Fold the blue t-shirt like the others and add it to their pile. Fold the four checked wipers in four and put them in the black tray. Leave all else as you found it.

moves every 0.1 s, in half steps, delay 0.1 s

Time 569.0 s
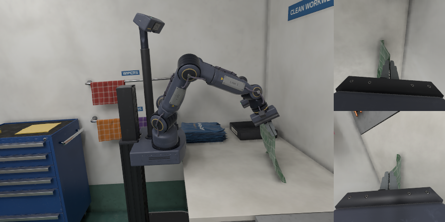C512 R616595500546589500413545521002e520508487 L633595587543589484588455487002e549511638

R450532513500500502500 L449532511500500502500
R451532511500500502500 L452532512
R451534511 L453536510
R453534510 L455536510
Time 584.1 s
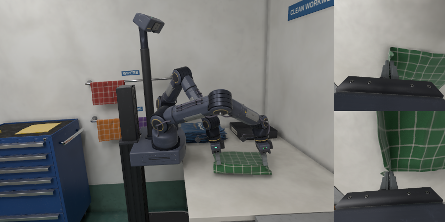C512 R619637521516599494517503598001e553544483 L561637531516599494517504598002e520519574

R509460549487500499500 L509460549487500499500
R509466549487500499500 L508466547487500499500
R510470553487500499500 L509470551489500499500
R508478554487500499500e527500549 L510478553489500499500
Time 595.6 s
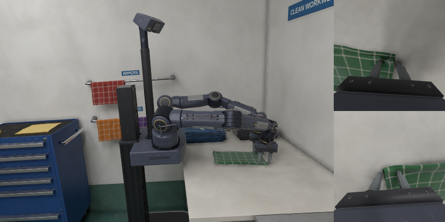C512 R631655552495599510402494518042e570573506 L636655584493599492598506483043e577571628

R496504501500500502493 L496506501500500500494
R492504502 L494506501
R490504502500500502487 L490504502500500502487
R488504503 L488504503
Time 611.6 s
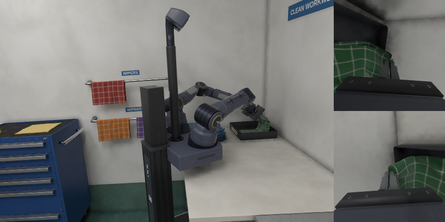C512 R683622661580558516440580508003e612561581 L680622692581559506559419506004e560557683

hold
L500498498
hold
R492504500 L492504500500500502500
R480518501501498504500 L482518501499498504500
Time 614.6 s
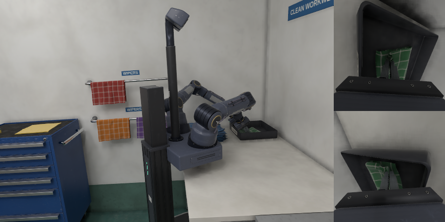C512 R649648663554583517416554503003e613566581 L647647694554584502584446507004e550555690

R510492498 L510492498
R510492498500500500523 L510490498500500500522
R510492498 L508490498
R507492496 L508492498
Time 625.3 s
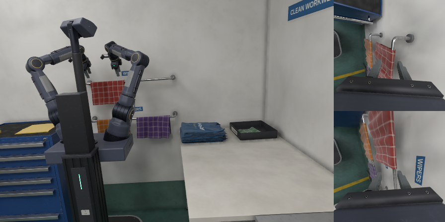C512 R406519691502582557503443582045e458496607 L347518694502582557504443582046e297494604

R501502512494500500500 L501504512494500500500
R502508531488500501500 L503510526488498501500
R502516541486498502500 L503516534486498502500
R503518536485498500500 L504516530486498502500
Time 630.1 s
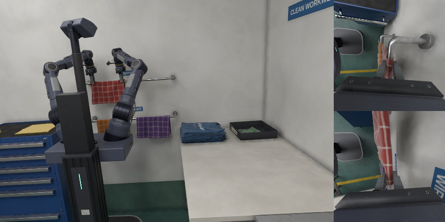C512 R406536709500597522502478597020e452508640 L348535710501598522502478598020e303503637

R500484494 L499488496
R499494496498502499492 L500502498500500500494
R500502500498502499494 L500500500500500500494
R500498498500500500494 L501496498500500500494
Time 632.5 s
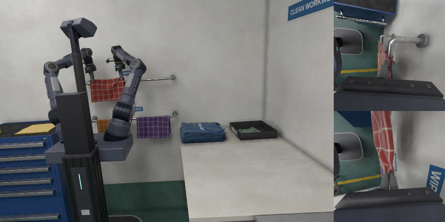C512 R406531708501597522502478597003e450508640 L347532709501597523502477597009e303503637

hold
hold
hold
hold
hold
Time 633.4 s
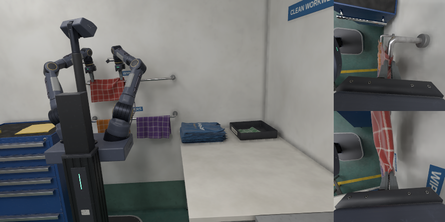C512 R406531708501597522502478597003e450508640 L347532709501597523502477597009e303503637

hold
R499498496 L501496498
R500490494504500501500 L500490494504500501500
R499482490508500500500 L499482490506500500500
R500478485508500500500 L500476485508500500500
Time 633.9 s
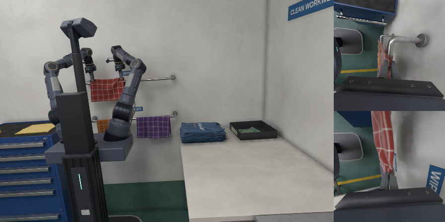C512 R406530708500597524502476597003e451507638 L347530709500597524502476597009e303502636

R498476486508500500500 L501476487508500500500
R501478489508500500500 L501478489508500500500
R499478490508500500500 L501478489508500500500
R499478488508500500500 L499478488508500500500
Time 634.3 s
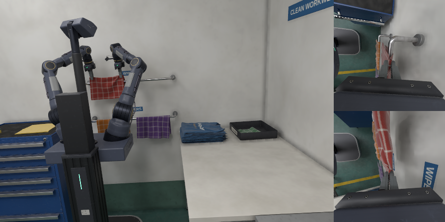C512 R406526706501595530502470595003e452504634 L348526707501595530502470595009e303500632

R499478488508500500500 L499478488508500500500
R500486492
R501496496502500500500 L501496496
hold
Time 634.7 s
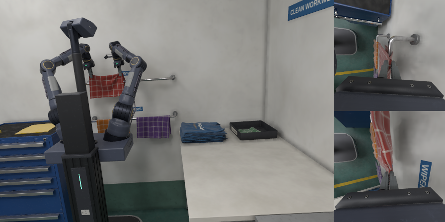C512 R406522704501594534502466594003e452503632 L348522705501594534502466594009e302499630

R501498498
hold
hold
hold
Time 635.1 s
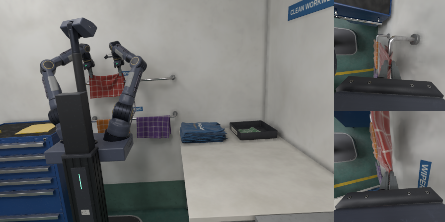C512 R406522704501594534502466594003e452503632 L348522705501594534502466594009e302499630

hold
hold
hold
hold
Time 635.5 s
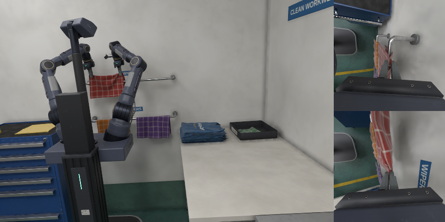C512 R406522704501594534502466594003e452503632 L348522705501594534502466594009e302499630

hold
hold
hold
hold
hold
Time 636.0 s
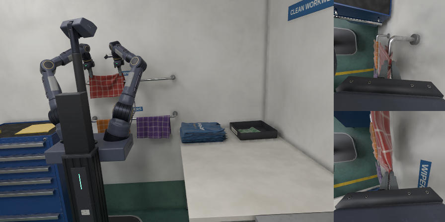C512 R406522704501594534502466594003e452503632 L348522705501594534502466594009e302499630

hold
hold
R498488469502500500500 L498488469502500501500
R500478442e517486463 L497478441504500501500
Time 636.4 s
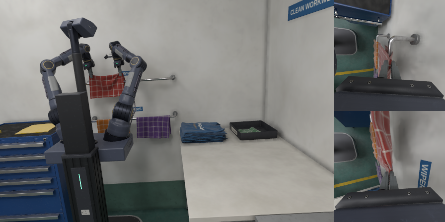C512 R406522704501594534502466594003e452503632 L348522705501594534502466594009e302499630

R500476428504500501500e521484451 L498476426
R500486434 L500486434502500500500
R498496443502500500500 L500496442502500500500
R498500445 L498500445
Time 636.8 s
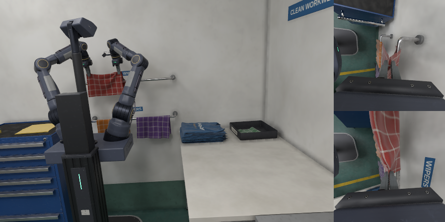C512 R406519690501593537502463593003e456499619 L347519691500593537502463593009e299495615

R499510438498500500500 L497512439498500500500
R498524436494500501500 L498524436494500501500
R499538440494500501500 L499538440494500500500
R499548447494500500500 L499548449494500500500
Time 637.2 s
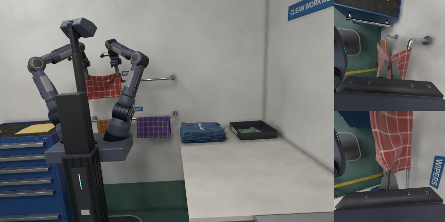C512 R406523677501594535502465594003e458496604 L347523678500594535502465594009e297494602

R499552457494498500500 L497552455494500500500
R499554465494498501500 L497554466494500500500
R500554475494500501500 L500554475494500500500
R499554482494500500500 L499554482494500501500
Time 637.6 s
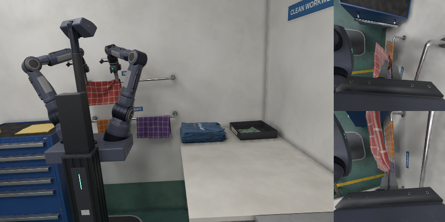C512 R406534669500595531502469595003e456494592 L347534670500595531502469595009e297494593

R501554487494500500500 L499554488496500501500
R501554489 L499554490496500499500
R499558488496500501500 L499558488496500499500
R499560488496500501500 L499560488496502499500
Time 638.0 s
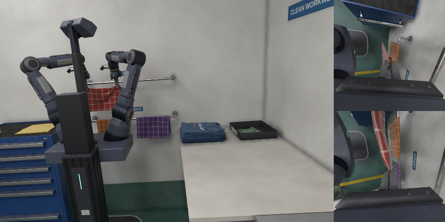C512 R406545667501596528502472596003e455494590 L347545668500596528502472596009e297494591

R499562490496500501500 L499562490496502499500
R500562492496500501500 L500562492496500501500
R500566492494500500500 L500566494496500501500
R500568494 L500568494494500500500
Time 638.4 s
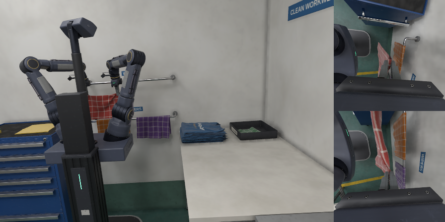C512 R406558665500597525502475597003e455494590 L347558666500597525502475597009e297494591

R499570496496500501500 L499570494
R499566496496500501500 L499566496496500501500
R499540496e514508529 L501542496
R499512496
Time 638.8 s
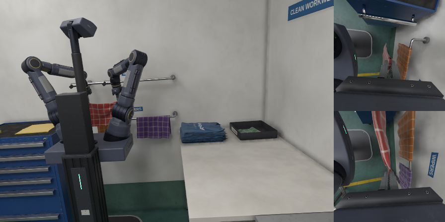C512 R406575664501598521502479598003e458495599 L347575665500598521502479598009e297494598

hold
hold
hold
hold
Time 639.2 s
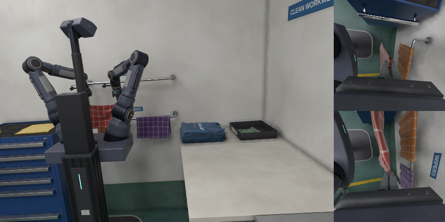C512 R405575664500598521502479598003e458495599 L347575665500598521502479598009e297494598

R500500502 L500498500
L498498500
R500498500
hold
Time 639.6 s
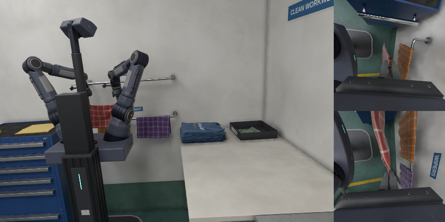C512 R406575664500598521502479598003e459496599 L346575665500598521502479598009e297494598

hold
hold
hold
hold
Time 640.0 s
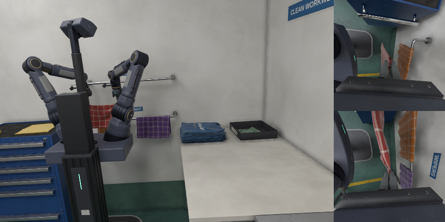C512 R406575664500598521502479598003e459496599 L346575666500598521502479598009e297494598

hold
hold
hold
hold
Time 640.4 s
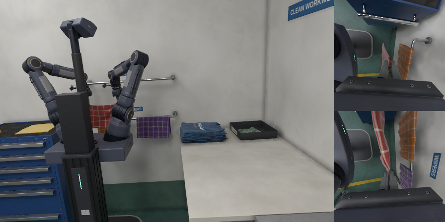C512 R406575664500598521502479598003e459496599 L346575666500598521502479598009e297494598

hold
hold
hold
hold
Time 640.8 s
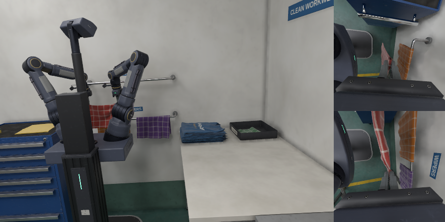C512 R406575664500598521502479598003e459496599 L346575666500598521502479598009e297494598

B500500499
B501498495
B503496488
B506493481
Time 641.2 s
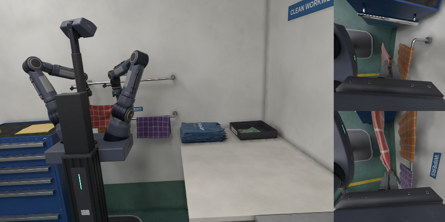C512 R406575664501598521502479598003e459496599 L347575666500598521503479598009e297494598

B508491474
B509488468
B510486461
B512484455
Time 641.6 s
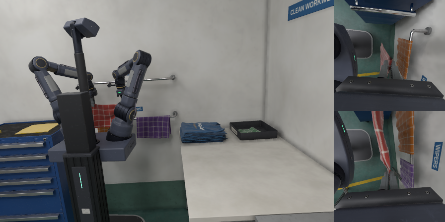C512 R418575665502598521511479597003e466496594 L359575671502598521511479597009e305494610

B513482449
B515480444
B516478438
B517476433
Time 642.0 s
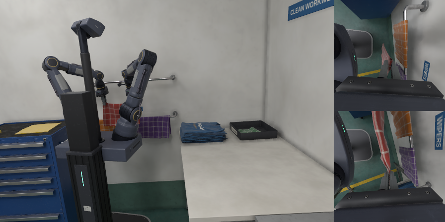C512 R439575662506598520526479594003e476496584 L382575678505598520526479594009e320494627

B518474431
B519473426
B520472423
B520471421
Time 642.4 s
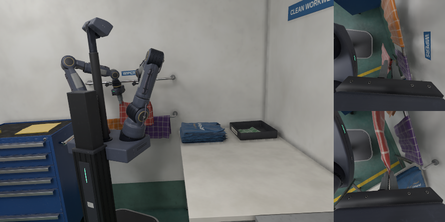C512 R468575654510598519546479586003e487496569 L415575681509598519546479586009e344494645

B521470418
B522469415
B522468414
B522468413
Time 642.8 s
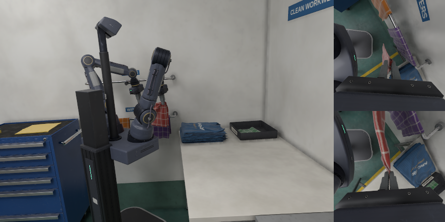C512 R496575637514598516565479573003e495496550 L452575676513598516566479573009e375494659

B521469414
B521469416
B521469416
B521470418
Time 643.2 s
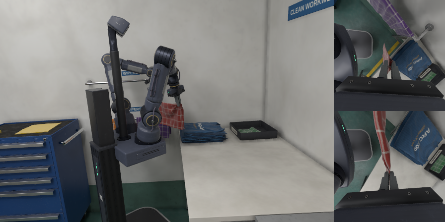C512 R521575612518598512582479554003e497496528 L489575661517598512582479553009e409494664

B521471420
B520472423
B518473427
R496498499 B518474429
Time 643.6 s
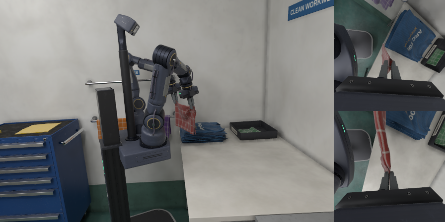C512 R538575584520598507592479533003e495496509 L518575640519598508592479533009e441494661

B517476435
B516478440
B515480445
B513483451
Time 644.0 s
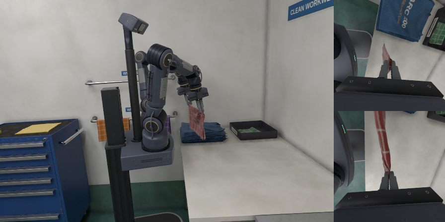C512 R547575559521598503597479515003e490496494 L538575617520598504597479514009e465494654

B511484456
B510486462
B509489468
B507491474
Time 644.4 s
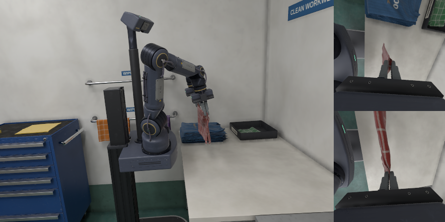C512 R549575542521598501598479502003e486496485 L548575601521598501598479502009e479494647

B505493480
B503496488
B502498495
hold
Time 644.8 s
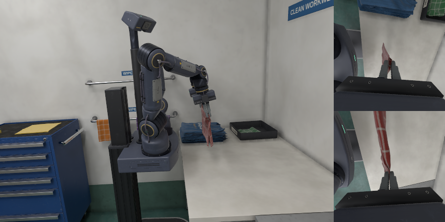C512 R550575535521598500598479497003e484496483 L551575594521598500598479497008e484494644

hold
hold
hold
hold
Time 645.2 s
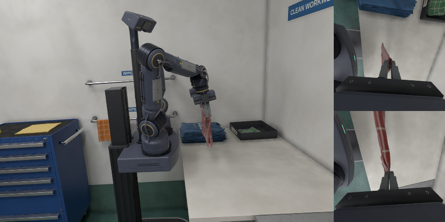C512 R550575535521598499598479497003e484496482 L551575594521598500598479497008e484494644

hold
hold
hold
hold
R527502485499492502500 L509502485499492502500
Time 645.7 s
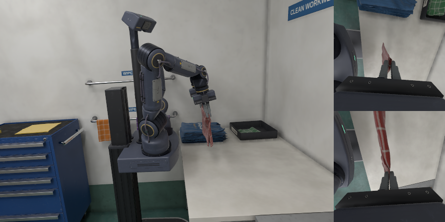C512 R550575535521598499598479497003e484496482 L551575594521598500598479497008e484494644

R554504470497484505500 L521504470495484505500
R567508462496480507500 L525508461496480507500
R562508461496480507500 L520508458496478507500
R555510463496480507500 L513508455495480505500
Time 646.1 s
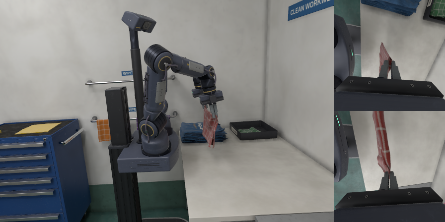C512 R561577529517599500598483509003e496500477 L556577588517599500598483509009e498495644

R550510462496480507500 L509510454495480505500
R548512463495480505500e550530477 L506512453496480507500
R544512462495480505500 L504514451494480508500
R539514461495478505500 L499514447493478506500
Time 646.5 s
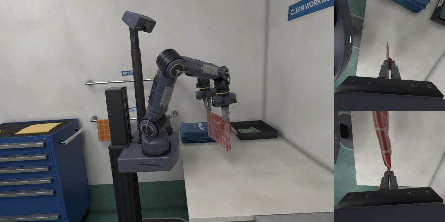C512 R573579521512599499596489524003e507506473 L558579578512599499596489524009e511497640

R535516460495478505500 L492514446495478505500
R531518459495478503500 L487518443495478503500
R528520458495476503500 L485522440493476504500
R524524459495476503500 L480524437493476504500
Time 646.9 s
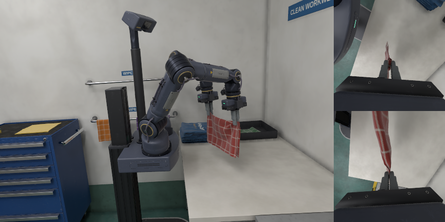C512 R580583513509600497592493538003e511510470 L557583567509600497592493538009e518499635

R523526459495476503500 L477524436495476505500
R523524461495476503500e525528483 L477524436495476503500
R522524465493476504500e525530483 L479524435495476503500
R523522469492476502500 L482522439493476504500
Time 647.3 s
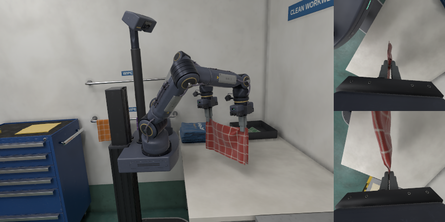C512 R585588504506600495584498555003e516515467 L553588553506600495584498555009e525501625

R524518471492474502500 L484520438492474502500
R524518473492472502500 L484518438492474502500
R525518475492474502500 L484518438492474500500
R523518478492474500500 L486518439490474501500
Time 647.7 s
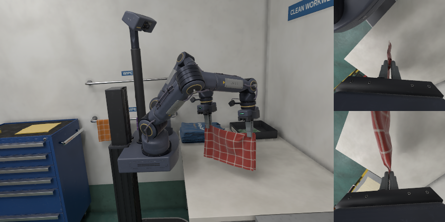C512 R592594496505599490570503572003e522521465 L550593537505599491570503571009e530503611

R522516482492474500500 L486518439490474501500
R519516487492474500500 L487518441490474501500e510514452
R518518489492474500500 L487518443492474500500
R516520492491472498500 L488520445492474500500
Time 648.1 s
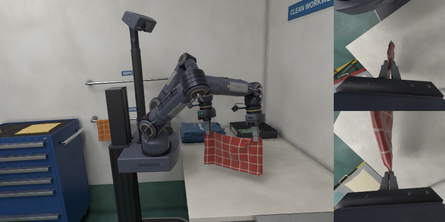C512 R596597493507599486557508582003e524523465 L548597526507599486557507582009e531505603

R513522495491474498500 L488522447491474498500
R511522495491474498500e511518495 L490522447489474497500
R512522497491474496500e511518493 L491522449489474497500
R512524497491474496500 L491524449491474496500
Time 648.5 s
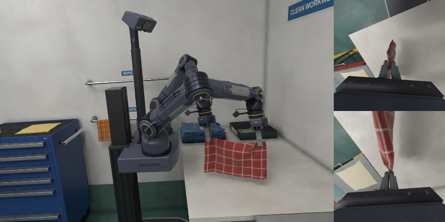C512 R600603490511598481537513592003e527527464 L546603512512597481537513592009e529507590

R508522498491476496500 L492522454491476498500
R502514501496484499500 L495512472493484498500
hold
L499500502500500500500
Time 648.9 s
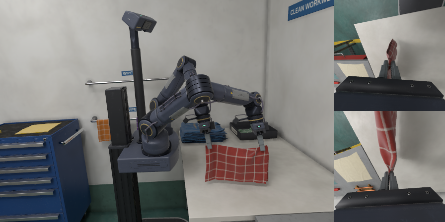C512 R602607490516596479524517596003e528529464 L545607504516596478524518596009e527509583

hold
L497498503
hold
hold
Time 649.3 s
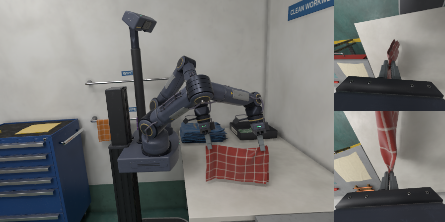C512 R602607490516597479524517596003e528529464 L545607504516596478524517595009e527509583

hold
R497496503 L497498503
hold
hold
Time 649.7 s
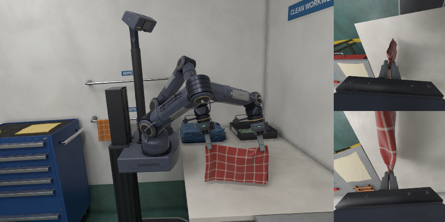C512 R602607490516597479524517596003e528528464 L545607504516596478524517595009e527509583

hold
hold
hold
hold
